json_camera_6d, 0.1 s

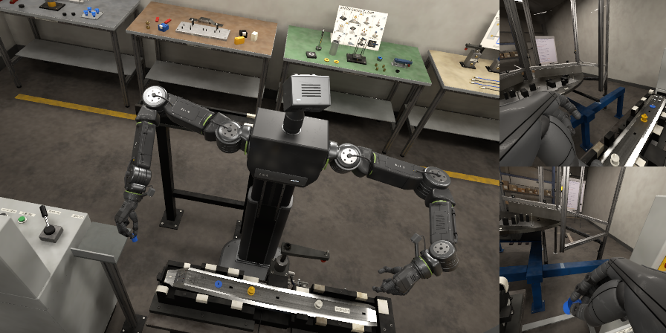R -406 233 1184, 23 91 34, -71 40 -59, 0, tips 13 32 104, 20 44 105, 5 45 105, -8 36 48, -18 35 44. L 385 343 1034, -68 29 67, 52 -45 73, 41, tips 13 -3 98, 13 -76 99, 5 -37 62, -8 -33 55, -18 -33 50. Base. Camera 1287, 11 -67 -73
{"right": {"position": [-0.406, 0.233, 1.184], "rotation": [0.668, 0.102, -0.737, -0.707, 0.396, -0.586], "gripper": 0.000, "thumb": [0.013, 0.032, 0.104], "index": [0.020, 0.044, 0.105], "middle": [0.005, 0.045, 0.105], "ring": [-0.008, 0.036, 0.048], "little": [-0.018, 0.035, 0.044]}, "left": {"position": [0.385, 0.343, 1.034], "rotation": [-0.511, -0.845, -0.158, 0.519, -0.450, 0.726], "gripper": 0.041, "thumb": [0.013, -0.003, 0.098], "index": [0.013, -0.076, 0.099], "middle": [0.005, -0.037, 0.062], "ring": [-0.008, -0.033, 0.055], "little": [-0.018, -0.033, 0.050]}, "base": [0.000, 0.000, 0.000]}

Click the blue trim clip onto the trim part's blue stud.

{"right": {"position": [-0.328, 0.258, 1.161], "rotation": [0.740, -0.038, -0.671, -0.568, 0.499, -0.654], "gripper": 0.000, "thumb": [0.014, 0.038, 0.102], "index": [0.019, 0.040, 0.103], "middle": [0.005, 0.043, 0.103], "ring": [-0.008, 0.036, 0.048], "little": [-0.018, 0.035, 0.044]}, "left": {"position": [0.385, 0.343, 1.034], "rotation": [-0.511, -0.845, -0.158, 0.519, -0.450, 0.727], "gripper": 0.040, "thumb": [0.012, -0.003, 0.098], "index": [0.013, -0.076, 0.099], "middle": [0.005, -0.037, 0.063], "ring": [-0.008, -0.034, 0.055], "little": [-0.017, -0.033, 0.050]}, "base": [0.000, 0.000, 0.000]}
